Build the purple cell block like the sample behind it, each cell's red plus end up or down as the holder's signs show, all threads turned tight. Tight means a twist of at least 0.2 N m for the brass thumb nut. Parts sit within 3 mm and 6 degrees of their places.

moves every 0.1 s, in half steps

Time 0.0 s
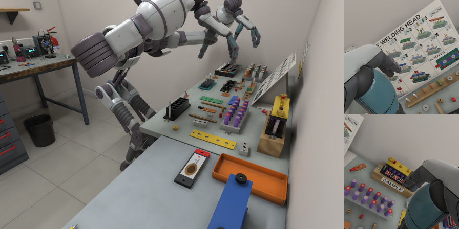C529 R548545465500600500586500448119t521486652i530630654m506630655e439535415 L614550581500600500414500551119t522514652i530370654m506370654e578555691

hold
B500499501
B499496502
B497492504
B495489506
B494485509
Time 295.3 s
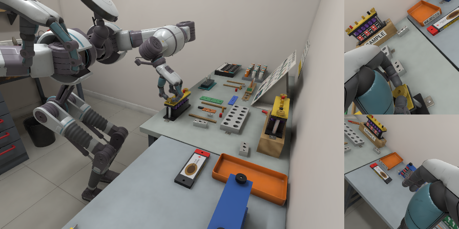C529 R425530376501600500598499481119t521486652i530630654m506630655e302535382 L500597463501600501412501548010t524464633i526423635m509445579e521534582

hold
L500502500
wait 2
Lt501497499i501504498
Lt500501500i500501500
Li500499500
hold
Lt500501500i500499500
Li500499500
L488500498499500502500t500502500i500498500
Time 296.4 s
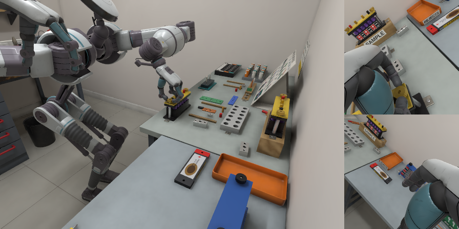C529 R425530376501600500598499481119t521486652i530630654m506630655e302535382 L500598463501600501413501548013t524466633i526421636m509445579e521534582

L470498493
L468498482499500502500t500500499i500500499
L486500470t500498500i500504498
L512502473i500504498
L530502491i500499500m500501506e499496504
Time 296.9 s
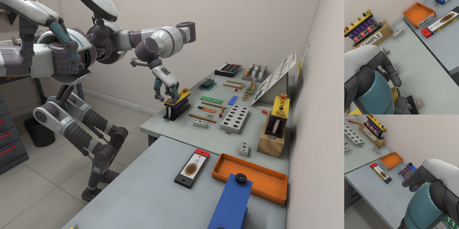C529 R425530376501600500598499481119t521486652i530630654m506630655e302535382 L497598458500600500413500548013t524466633i526420635m509445579e522535576

L537500515m500502509
L533498535m500501509
L521500543m500500506
L510502547
L495504535t493496498
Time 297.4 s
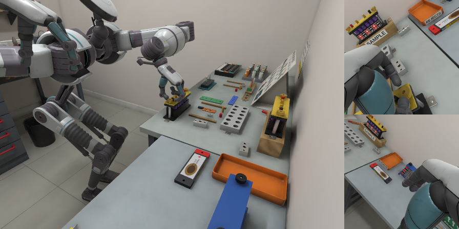C529 R424530376501600500598499481119t521486652i530630654m506630655e302535382 L502597466501600500412501548014t526466634i526419635m509446590e521535587

L474504512e500498503
L465500486t500499500m500499502e503492474
L464498465t501500500e503492446
L474500453e504492441
L490502455502502501500i502509497
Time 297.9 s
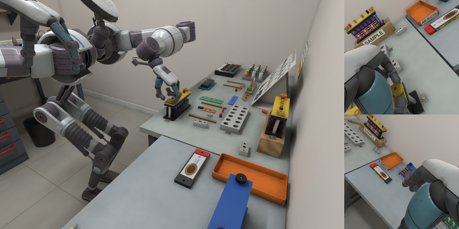C529 R425530376501600500598500481119t521486652i530630654m506630655e302535381 L496598462500600500412500548014t524464633i525414636m509445592e522534580

L514500470i501507498
L530500491i500501500
L537500515
L532500534
L521502543t497499500e495500553
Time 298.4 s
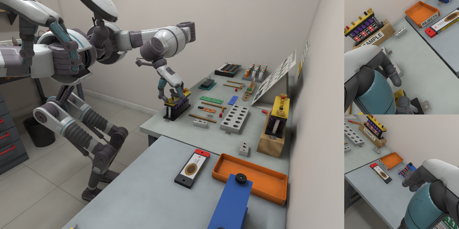C529 R425530375501600500598499481119t521486652i530630654m506630655e302535381 L501597461500600500413500549015t530468634i526419635m509445592e522535581

L512504549
L495504535t494496498
L473504511
L463500485t500499500
L464500465e504490449
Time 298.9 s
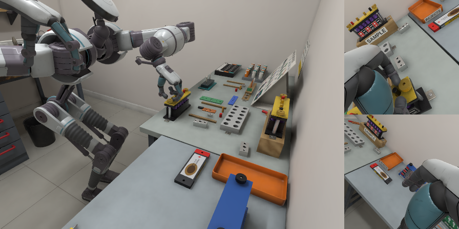C529 R425530376501600500598499481119t521486652i530630654m506630655e302535381 L499598467500600500412500548014t523464633i525415636m509445592e521535586

L473502454t501501501
L490502455i502509497
L514500470i501507498
L530500491i500501500
L537500515
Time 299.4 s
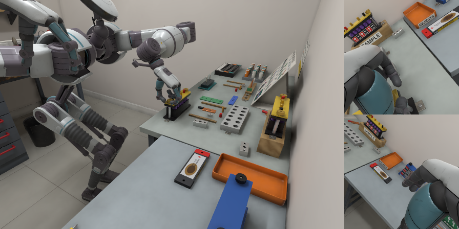C529 R425530375501600500598499481119t521486652i530630654m506630655e302535382 L499598458500600501412500548012t524465634i526421635m509445592e522535577

L533500535e496500549
L521500543i500499500e495498553
L510504547t494496498e495500553
L493504533t494495497
L473502511
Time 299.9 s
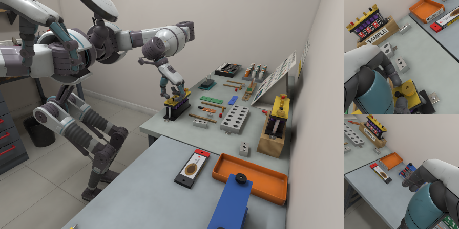C529 R425530376501600500598499481119t521486652i530630654m506630655e302535381 L502598468500600500412500548013t524465633i526419635m509445592e521535588

L463500485t500499500
L464500465
L473502454e504494441
L490504455t501501500i502509498e502494450
L513500469i501507498
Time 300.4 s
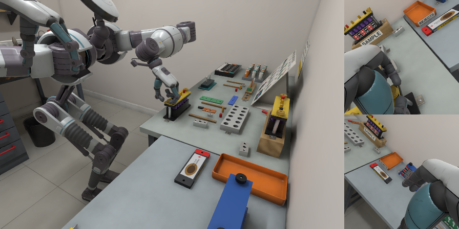C529 R425531375501600500598499481119t521486652i530630654m506630655e302535381 L496598460500600500412500548012t524464633i526418635m509445592e522534577

L530498491i500501500
L537500515
L533500535
L521500543t497499500e495500553
L510504547t494497499i500499500e495498553
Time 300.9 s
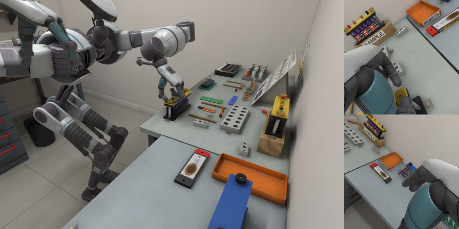C529 R424530375501600500598499481119t521486652i530630654m506630655e302535382 L501597463500600500413500548016t530468635i526419635m509445592e521535584

L495506535t493496498
L474504512
L463498485t499500500
L464500465
L475502456i501505499e503494440
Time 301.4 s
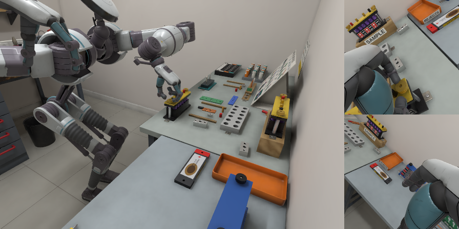C529 R425530376501600500598499481119t521486652i530630654m506630655e302535381 L497598465500600500412500548016t523465633i525411637m509445592e521535583

L490504455t501500500i502509498e502494450
L513500469i501507498
L530498491i500501499
L537500515i499499500
L533500535
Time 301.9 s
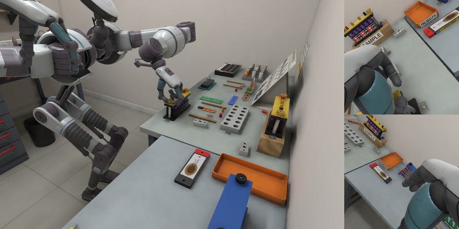C529 R425530376501600500598499481119t521486652i530630654m506630655e302535381 L500598459500600500413500549013t527466633i526420635m509445592e522535579

L521502543t497499500e495500553
L510504547t494497499
L495506535t493496498
L474506512
L463500485t499500500
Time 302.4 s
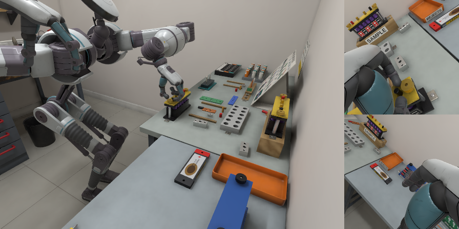C529 R426530376501600500598499481119t521486652i530630654m506630655e302535381 L500599468500600500412500548012t523464633i526419635m509445592e521535588

L464498465e504488449
L473500454
L490502455t501500500i502509497
L513498469i501507498
L530500491i500501500
